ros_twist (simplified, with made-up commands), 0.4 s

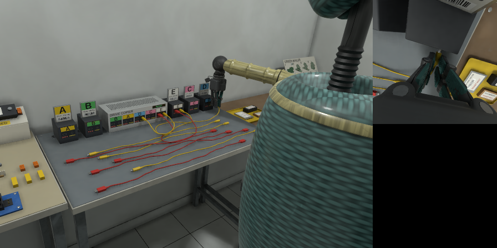R 557 -875 55, 1 -1 -100, -49 -87 0, 11. Base. Camera 113 577 598, 36 -84 -41, -91 -42 6

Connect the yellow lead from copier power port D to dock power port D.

twist: {linear: {x: 0.016, y: -0.009, z: 0.002}, angular: {x: 0.00, y: 0.00, z: 0.00}}
gripper: {position: 0.000}
cmd_vel: {linear: {x: 0.000, y: 0.000}, angular: {z: 0.000}}
